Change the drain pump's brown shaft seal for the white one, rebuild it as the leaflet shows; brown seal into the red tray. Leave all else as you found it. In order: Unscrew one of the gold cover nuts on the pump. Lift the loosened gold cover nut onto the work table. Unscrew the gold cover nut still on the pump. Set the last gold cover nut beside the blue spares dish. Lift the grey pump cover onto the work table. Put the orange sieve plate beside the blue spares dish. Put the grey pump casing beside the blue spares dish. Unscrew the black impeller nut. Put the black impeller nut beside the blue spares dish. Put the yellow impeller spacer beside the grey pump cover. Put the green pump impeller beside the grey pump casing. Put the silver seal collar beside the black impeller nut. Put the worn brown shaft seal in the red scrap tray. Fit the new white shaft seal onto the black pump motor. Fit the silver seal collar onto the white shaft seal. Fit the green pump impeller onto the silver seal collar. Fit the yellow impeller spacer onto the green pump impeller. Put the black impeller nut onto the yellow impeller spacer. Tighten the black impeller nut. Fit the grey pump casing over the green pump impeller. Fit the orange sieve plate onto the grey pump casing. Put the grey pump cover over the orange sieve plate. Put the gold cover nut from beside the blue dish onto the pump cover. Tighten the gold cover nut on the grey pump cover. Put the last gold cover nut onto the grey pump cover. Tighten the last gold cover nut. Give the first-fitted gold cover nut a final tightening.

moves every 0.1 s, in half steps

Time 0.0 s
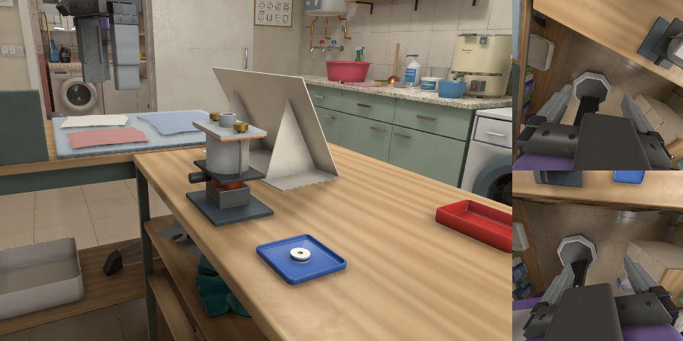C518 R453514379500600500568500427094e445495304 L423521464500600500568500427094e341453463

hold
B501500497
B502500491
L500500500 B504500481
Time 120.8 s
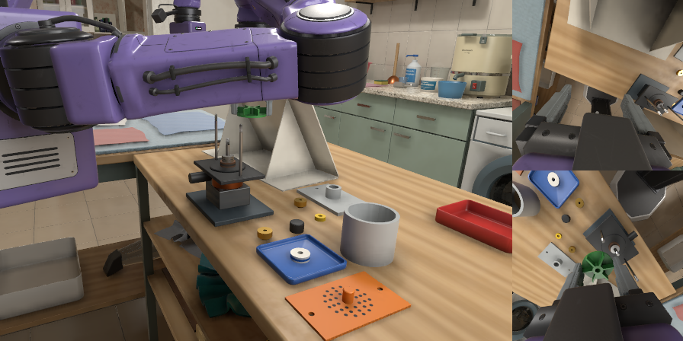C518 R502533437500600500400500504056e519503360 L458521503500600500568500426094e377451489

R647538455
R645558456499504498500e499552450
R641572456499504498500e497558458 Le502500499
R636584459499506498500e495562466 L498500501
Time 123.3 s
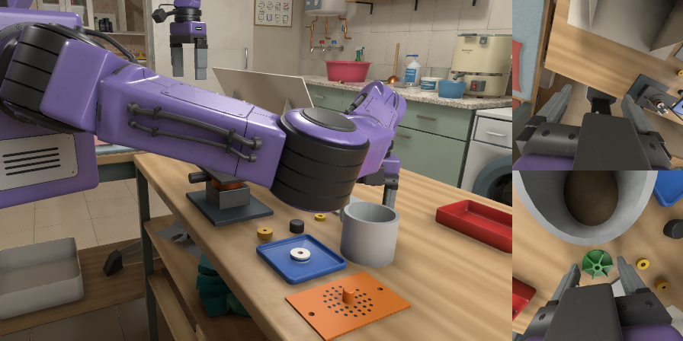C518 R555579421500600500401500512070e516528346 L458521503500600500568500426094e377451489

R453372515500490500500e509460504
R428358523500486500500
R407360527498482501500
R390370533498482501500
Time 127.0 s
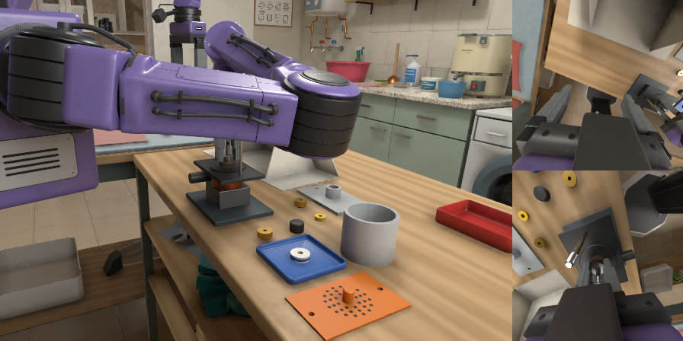C518 R487557441500600500405500468023e519520365 L458521503500600500568500426094e377451489

R500460500
R502426499
R502396499
R516380491500504500500
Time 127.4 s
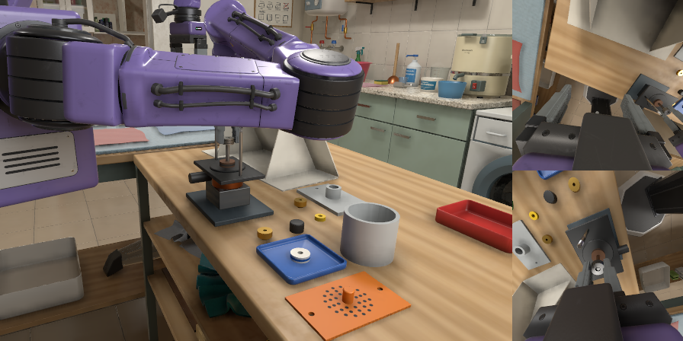C518 R487545441499600500405500468022e519514366 L458521503500600500568500426094e377450489

R537378476500508500500e499422478
R571406455500510500500
R600454434500512500500
R620506420500514500500
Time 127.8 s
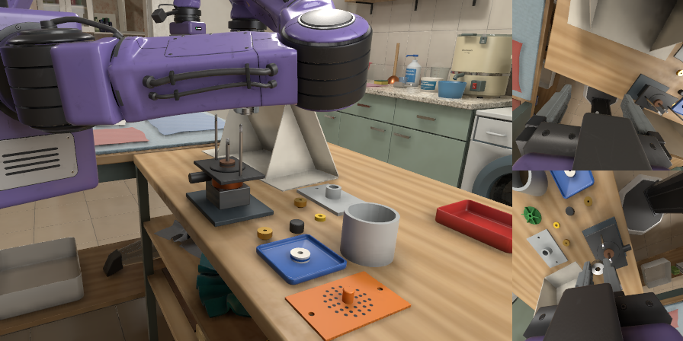C518 R499531434500600501404500474022e519504359 L458521503500600500568500426094e377451489

R627550416497516499500
R625582420497518499500
R616604425497518499500
R607620430499518498500e475562420 L498500501
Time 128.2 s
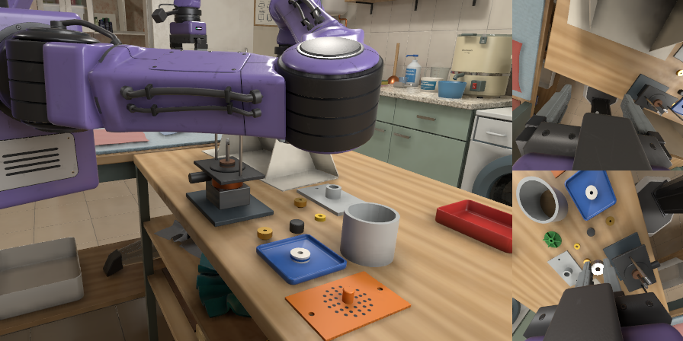C518 R519544421499600500401499483022e517511342 L458521503500600500568500426094e377451489

R597632436499516498500
R585640443501516497500
R569646451501514497500 L502500499
R550638467501512497500
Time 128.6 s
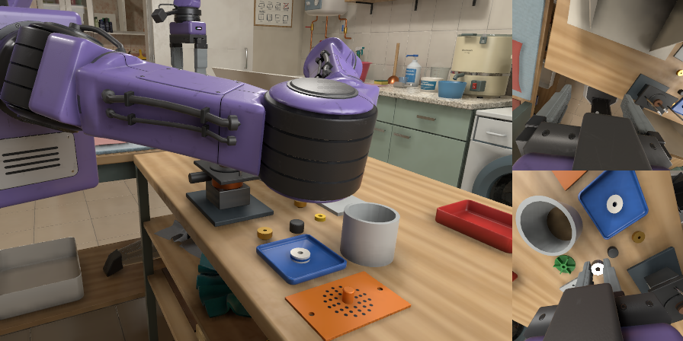C518 R533566412499600500400499492022e513520332 L458521503500600500568500426094e377450489

R530618480 L500500500
R513588490e492524491
R502560496e495524499
R499538498e497514499
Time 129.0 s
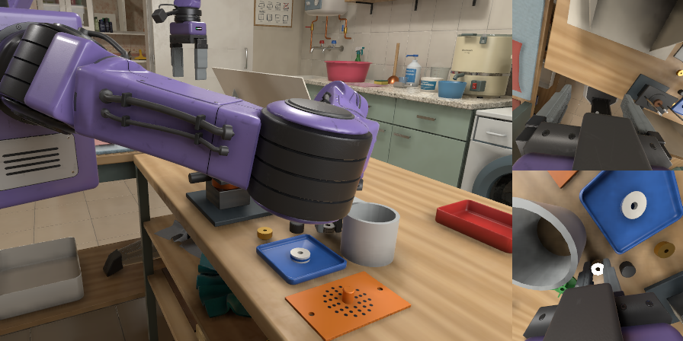C518 R535581410500600500400500495022e511524329 L458521503500600500568500426094e377451489

R499518503e499510503
Re501502502
R499502503
hold
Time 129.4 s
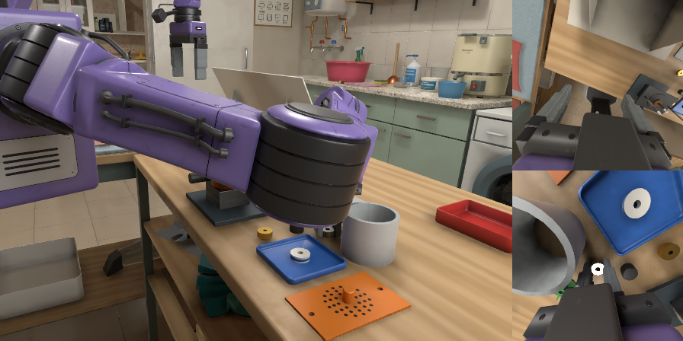C518 R535582410500600500400500495022e511525330 L458521503500600500568500426094e377451489

hold
R500502500500500500516
hold
hold
